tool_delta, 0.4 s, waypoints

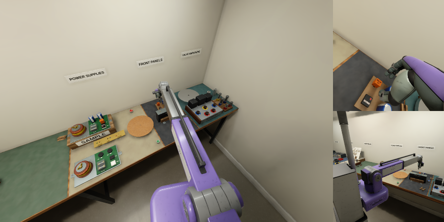R -82 697 857, 0 100 -1, -42 1 91, 39, tips 15 19 122, 23 72 123, 7 74 123, -9 31 79, -18 32 70. Base. Camera 836, 0 72 70, 100 0 0

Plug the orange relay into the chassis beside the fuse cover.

R497512555499500502486t501513497i500493499m499493499r500500497l501500498 B500500500
